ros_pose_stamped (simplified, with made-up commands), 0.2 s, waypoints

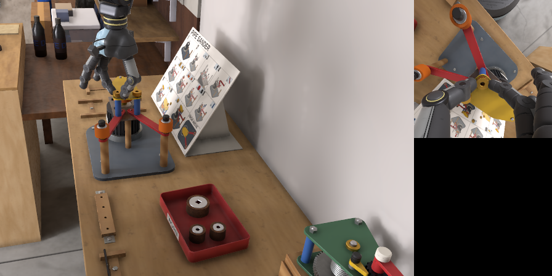R 624 -50 1045, 1 0 -100, -3 100 0, 19, tips 0 -23 176, 30 99 175, 0 19 177, -30 104 172. Camera -220 -833 1572, 75 43 -51, 53 -84 7
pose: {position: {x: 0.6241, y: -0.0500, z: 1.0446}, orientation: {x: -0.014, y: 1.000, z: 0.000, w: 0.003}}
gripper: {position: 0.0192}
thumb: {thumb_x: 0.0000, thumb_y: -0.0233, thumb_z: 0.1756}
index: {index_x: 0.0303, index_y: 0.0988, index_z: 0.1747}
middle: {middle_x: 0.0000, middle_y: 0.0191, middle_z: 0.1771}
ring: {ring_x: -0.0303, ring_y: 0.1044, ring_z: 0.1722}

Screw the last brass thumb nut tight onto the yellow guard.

pose: {position: {x: 0.6206, y: -0.0490, z: 1.0454}, orientation: {x: 0.192, y: 0.981, z: 0.000, w: -0.002}}
gripper: {position: 0.0041}
thumb: {thumb_x: 0.0000, thumb_y: -0.0015, thumb_z: 0.1667}
index: {index_x: 0.0303, index_y: 0.0960, index_z: 0.1756}
middle: {middle_x: 0.0000, middle_y: -0.0098, middle_z: 0.1641}
ring: {ring_x: -0.0303, ring_y: 0.1015, ring_z: 0.1736}
